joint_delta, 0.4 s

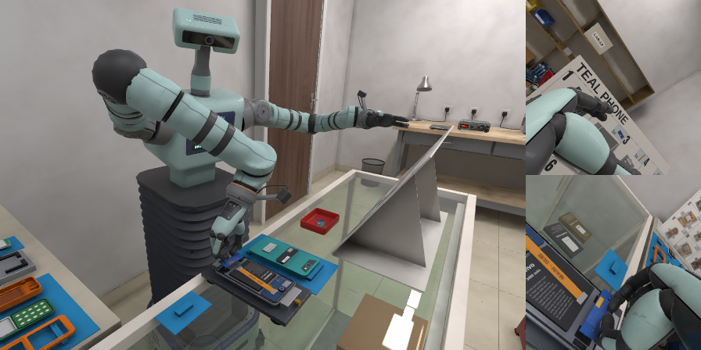R joints 120 53 -120 104 -122 104 -59, 509 -248 41, 0 0 -100, 8 -100 0, 1, tips 15 29 91, 16 46 91, 6 38 53. L joints 23 76 0 112 90 -15 103, 567 299 277, 40 -90 17, -91 -37 16, 81, tips 13 10 103, 18 -89 104, 3 -89 105. Torso joints 196. Base. Camera 889 -544 393, -65 67 -34, 71 70 2

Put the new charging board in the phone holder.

R496496503498501499504499t501505498i500497498m500500500 L500500500500501500499500 B500500500
